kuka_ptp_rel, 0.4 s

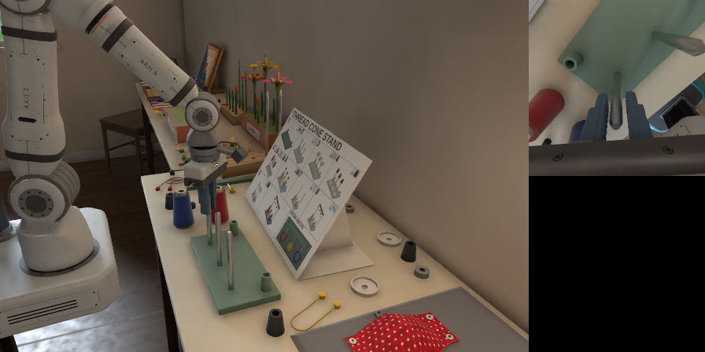R joints 16 2 134 1 44 29, 385 -92 121, 1 1 -100, -72 -70 -1, 19. Torso joints 393. Base. Camera 159 -901 576, 38 83 -41, 91 -41 1

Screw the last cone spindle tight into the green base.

PTP_REL {A1 -0.05, A2 0.15, A3 -0.08, A4 -0.17, A5 -0.02, A6 -46.96}
